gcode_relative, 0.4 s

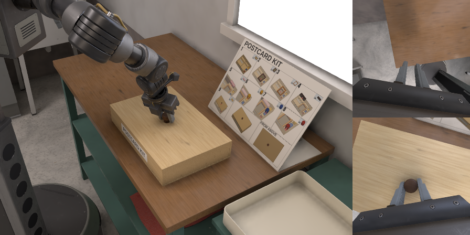R 102 -607 93, 38 -8 -92, -21 -98 0, 31. L 498 15 205, 11 -24 -97, -90 -43 0, 20. Base. Camera -880 -931 842, 78 23 -59, 28 -96 0

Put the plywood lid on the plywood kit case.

T1 G91 G1 X0.0 Y0.0 Z0.0 A0.0 B0.0 C0.0 S55.1
